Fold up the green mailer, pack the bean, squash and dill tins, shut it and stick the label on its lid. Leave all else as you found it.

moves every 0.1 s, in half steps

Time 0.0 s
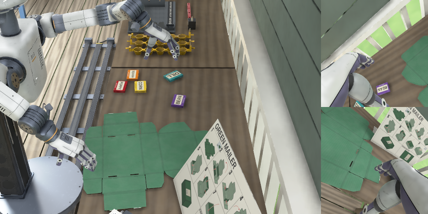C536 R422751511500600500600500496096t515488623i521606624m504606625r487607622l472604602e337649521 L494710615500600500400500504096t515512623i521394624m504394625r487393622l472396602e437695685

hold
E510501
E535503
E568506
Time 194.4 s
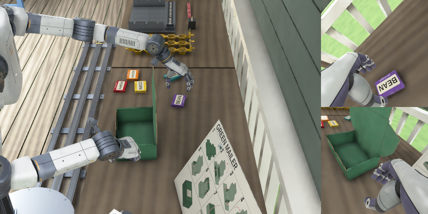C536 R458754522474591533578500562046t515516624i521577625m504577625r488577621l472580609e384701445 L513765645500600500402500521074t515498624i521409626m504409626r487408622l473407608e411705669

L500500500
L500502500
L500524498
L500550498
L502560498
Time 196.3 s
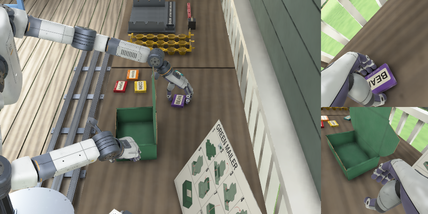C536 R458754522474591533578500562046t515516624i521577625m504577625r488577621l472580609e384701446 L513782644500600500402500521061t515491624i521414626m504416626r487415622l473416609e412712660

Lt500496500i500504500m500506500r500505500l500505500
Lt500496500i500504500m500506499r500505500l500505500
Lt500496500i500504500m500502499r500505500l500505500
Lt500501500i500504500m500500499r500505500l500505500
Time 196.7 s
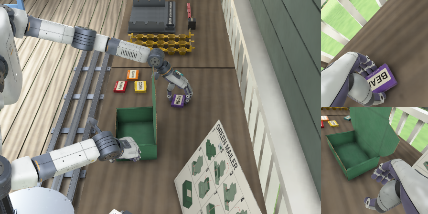C536 R458754522474591533578500562046t515516624i521577625m504577625r488577621l472580609e384701446 L513782644500600500402500521054t515488624i521418626m504420626r487420622l473422609e412712660

Li500505500r500501500l500505500
Li500505500l500505500
Li500502500r500499500l500505500
Lt500491499i500502499m500502500r500501500l500497500
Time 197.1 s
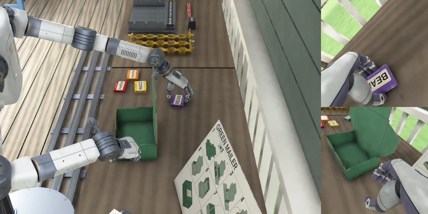C536 R458754522474591533578500562046t515516624i521577625m504577625r488577621l472580609e384701446 L513782644500600500402500521055t515491624i521422626m504420625r487421622l472428609e412712660

Lt501482499i500506499m500504500r500502500
Lt501475496i500511498m500506499r500503499
Lt501478497r500504499
L500490500t501477496i500514498m500508498l500501500
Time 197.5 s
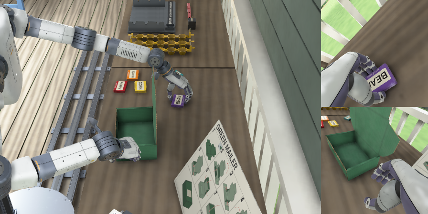C536 R458754522474591533578500562046t515516624i521577625m504577625r488577621l472580609e384701446 L513782644500600500402500521051t516487624i521421625m504421625r487421621l472424609e412712660

L500476500t501478496
L500446500m501507499
L500418500r501503500l500501500e496466544
L500432500e498468534
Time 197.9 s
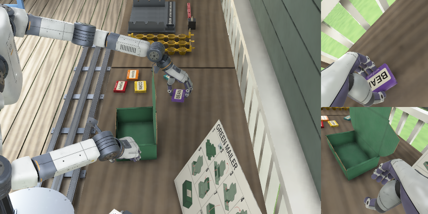C536 R458754522474591533578500562046t515516624i521577625m504577625r488577621l472580609e384701446 L514771644500600500402500521050t516487624i521421625m504421625r487422621l472425609e411708666

L498472500
hold
hold
hold
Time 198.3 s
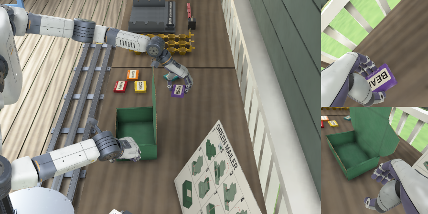C536 R458754522474591533578500562046t515516624i521577625m504577625r488577621l472580609e384701446 L513768644500600500402500521050t516487624i521421625m504421625r488422622l472425609e411706668

L500498500
hold
L502498500
hold
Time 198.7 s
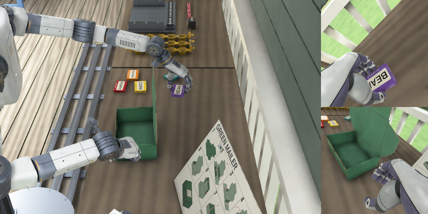C536 R458754522474591533578500562046t515516624i521577625m504577625r488577621l472580609e384701446 L513768644500600500402500521050t516487624i521421625m504421625r488422622l472425609e411706668

hold
hold
L482464499
L458432496500498500500
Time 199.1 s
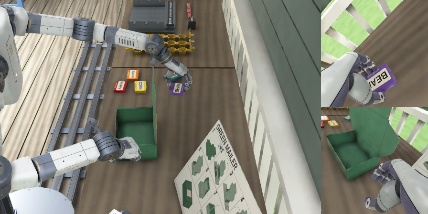C536 R458754522474591533578500562046t515516624i521577625m504577625r488577621l472580609e384701446 L511763644500600500402500521050t516487624i521421625m504421625r488422622l472425609e410705670

L425434497500494500500
L396462493500492500500
L378484490500492502500
L372492489498492502500t499478496e425502578
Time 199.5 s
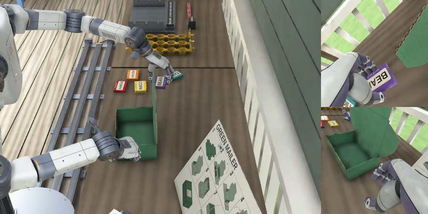C536 R458754522474591533578500562046t515516624i521577625m504577625r488577621l472580609e384701446 L490755642500600500401500516050t516487624i521421625m504421625r488422622l472425609e397704689

L372496487498490502500e427500566
L373496481500490502500e433502553
L392498466500492502500e456506531
L413500452500492502500
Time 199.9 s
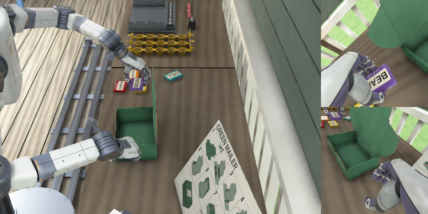C536 R458754522474591533578500562046t515516624i521577625m504577625r488577621l472580609e384701446 L466754637501600500400501509050t515487624i521421625m504421625r488421622l472425609e384705700

L446502431500490502500
L471504411500490502500
L498506390500490502500
L516506379500490502500e580528409
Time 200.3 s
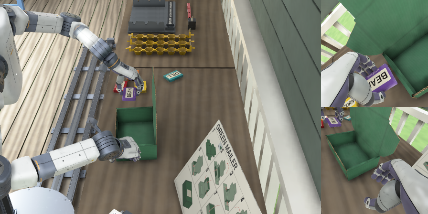C536 R458754522474591533578500562046t515516624i521577625m504577625r488577621l472580609e384701446 L461755617500600499400500502050t515487624i521421625m504421625r488421622l472425609e391711692

L525508374502490502500e580522397
L526512381502490500500e568522395
L520530400500492498500e545526409
L513550427500494500500e523528431
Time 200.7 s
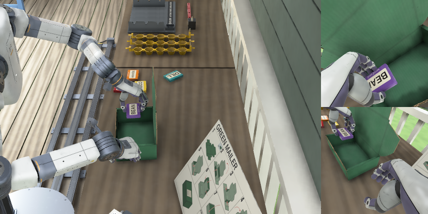C536 R458754521474591533578500562046t515516624i521577625m504577625r488577621l472580609e384701446 L466760594500600500400500495050t515487624i521421625m504421625r488421622l472425609e405716671

L507572463e502534458
L503590486t501478496e486538477
L500586498498500498500e482534489
L500570500e485526493
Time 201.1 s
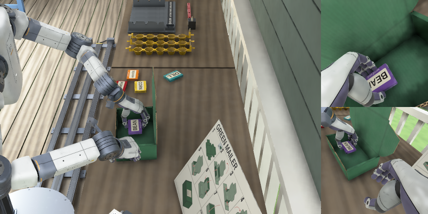C536 R458754522474591533578500562046t515516624i521577625m504577625r488577621l472580609e384701446 L467777591500600500400500494050t516487624i521421625m504421625r488421622l472425609e404723664

L500540502
hold
hold
hold
L500500500t501483498i500510499m500506499
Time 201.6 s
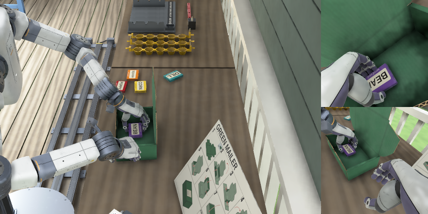C536 R458754522474591533578500562046t515516624i521577625m504577625r488577621l472580609e384701446 L467780591500600500400500494050t516487624i521421625m504421625r488421622l472425609e402725664

Lt500494500i500503500m500502500r500501500
Lt500501500i500499500m500499500r500499500l500499500
Lt500503500i500497500m500497500r500496500l500496500
Lt500504500i500495500m500495500r500494500l500494500
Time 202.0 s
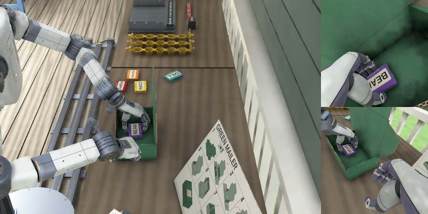C536 R458754522474591533578500562046t515516624i521577625m504577625r488577621l472580609e384701446 L467780591500600500400500494055t516490624i521419625m504419625r488419622l472423609e402725664

Lt499509500i500490500m500490500r500489500l500484499
Lt499507500i500492500m500492500r500492500
Lt499504500
L500496500i500499500m500499500
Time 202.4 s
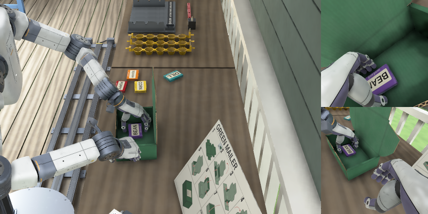C536 R458754522474591533578500562046t515516624i521577625m504577625r488577621l472580609e384701446 L467780591500600500400500494071t515497625i521410626m504411625r488410622l472409608e402725664

L500476500t500499500
L500458500l500501501
L500466500
Ll501500500
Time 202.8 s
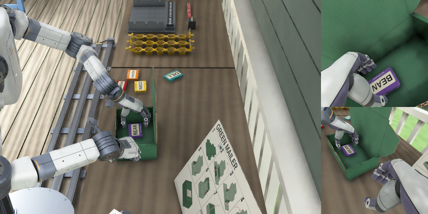C536 R458754522474591533578500562046t515516624i521577625m504577625r488577621l472580609e384701446 L467774591500600500400500494070t515496624i521410626m504411625r488410622l472410609e403723665

L500498500
Ll500498499
L500492500t500502500i500498500m500498500r500498500l499497499
L500452502
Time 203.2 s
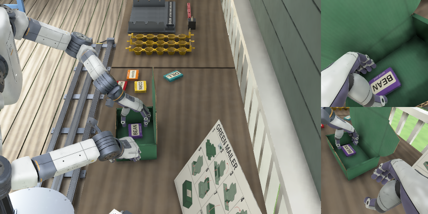C536 R458754522474591533578500562046t515516624i521577625m504577625r488577621l472580609e384701446 L466773591500600500400500494071t515496625i521409626m504410625r488409622l473409609e404722665

L500410510i500499500e517460517
L498410534
L494438564
L491470594500502502500
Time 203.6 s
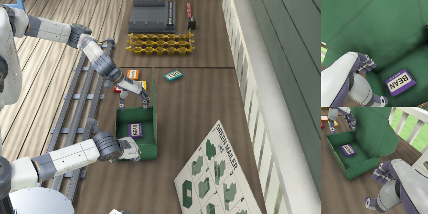C536 R458754521474591533578500562046t515516624i521577625m504577625r488577621l472580609e384701446 L466757601500600500400500494073t515497625i521409626m504409625r488409622l472407608e404715672

L492488612e449478590
L490500622500502500500e438476594
L489500624500502500500e431474589
L489500624e426472582
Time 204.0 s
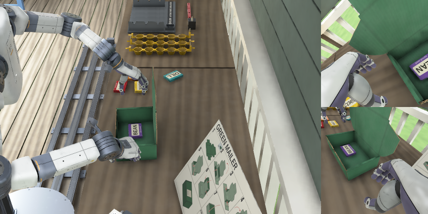C536 R458754522474591533578500562046t515516624i521577625m504577625r488577621l472580609e384701446 L464756626500600500400500496073t515497625i521409626m504409625r488409622l472407608e392710691

L489500624500502500500
L489502624500504500500
L490502622
L490500622502502500500
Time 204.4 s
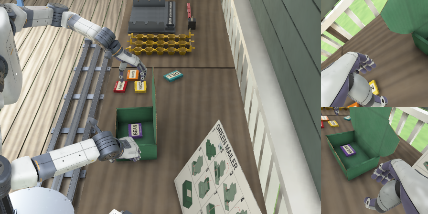C536 R458754522474591533578500562046t515516624i521577625m504577625r488577621l472580609e384701446 L461756652500600500400500498073t515497625i521409626m504409625r488409622l472407608e375704705

L491500626502502500500
L489502624500502500500e436460537
L489500624
L489500624500502500500
